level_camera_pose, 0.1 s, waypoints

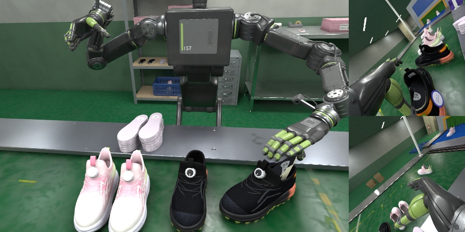R -283 119 795, 46 41 -79, -87 5 -49, 96, tips 15 -12 123, 21 106 124, 4 106 125, -13 107 122, -28 104 102. L 282 410 507, -38 90 -23, 78 44 44, 96, tips 13 37 106, 21 -130 107, 4 -130 108, -13 -131 104, -31 -125 83. Camera 513, -1 46 89, 100 3 0
R429530449546541421413505451096t500500500i500500500m500500500r500500500l500500500 L570602377462590477578544544096t500500500i500500500m500500500r500500500l500500500

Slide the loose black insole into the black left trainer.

L570600377451582471572557540096t501499500l500500501
